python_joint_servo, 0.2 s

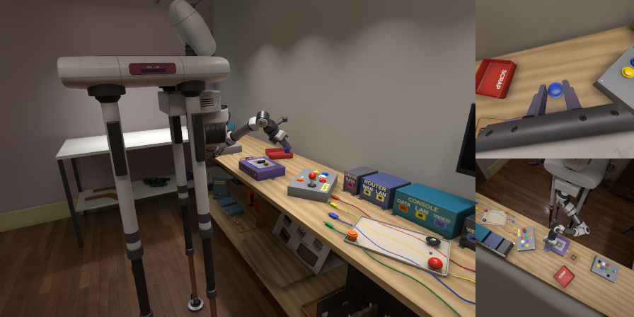R joints -79 61 76 143 134 94 -47, 681 59 143, 69 0 -73, 0 -100 0, 31. Torso joints 591. Base. Camera -168 -1051 525, 42 85 -31, 89 -45 -3
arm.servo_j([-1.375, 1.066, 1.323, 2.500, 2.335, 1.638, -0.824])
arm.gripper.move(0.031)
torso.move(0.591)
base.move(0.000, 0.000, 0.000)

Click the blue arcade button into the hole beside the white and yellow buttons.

arm.servo_j([-1.513, 1.053, 1.314, 2.486, 2.313, 1.616, -0.760])
arm.gripper.move(0.000)
